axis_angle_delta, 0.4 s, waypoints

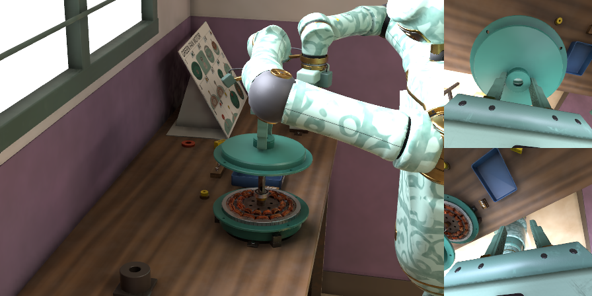R 382 -300 191, 0 1 -100, -26 -97 -1, 49. L 459 -33 214, 1 2 -100, -3 -100 -2, 47. Base. Camera 240 1477 801, 19 -91 -37, -98 -21 1

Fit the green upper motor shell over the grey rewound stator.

right position: 0.0 0.0 0.0; rotation: -0.57 -0.10 0.82 0.1
left position: -0.1 -0.1 -7.2; gripper: 3.5
base: 0.0 0.0 0.0
